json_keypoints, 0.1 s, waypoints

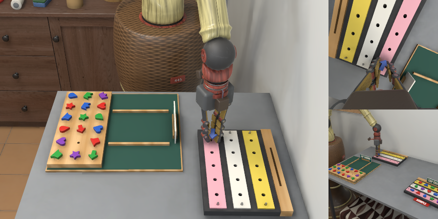R 618 -68 44, 0 1 -100, 8 -100 -1, 18. Base. Camera 1393 -511 871, -72 28 -64, 35 94 1
{"arm": {"points": [618.5, -69.7, 164.2, 616.3, -49.3, 44.5, 619.5, -87.4, 44.0]}, "base": [0.0, 0.0, 0.000]}

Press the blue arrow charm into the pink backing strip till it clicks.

{"arm": {"points": [621.6, -68.9, 173.3, 619.8, -58.5, 53.3, 621.6, -78.9, 53.2]}}
